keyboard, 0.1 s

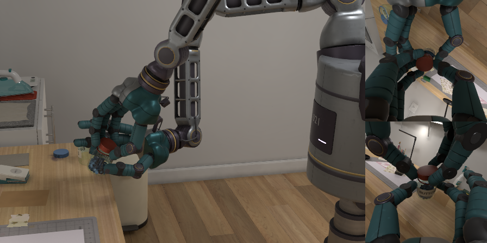R -221 650 1447, -74 -4 -68, -62 -36 69, 57, tips 0 -43 231, 37 126 231, 0 42 234, -37 126 231. L -200 598 1435, -52 84 17, 56 48 -68, 48, tips 0 35 232, 37 -18 230, 0 -42 235, -37 -19 231. Camera 796, 1 34 94, 100 -2 0

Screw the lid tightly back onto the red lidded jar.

R> w1 x15 L> f1 w1 k2 q1 l2 x15
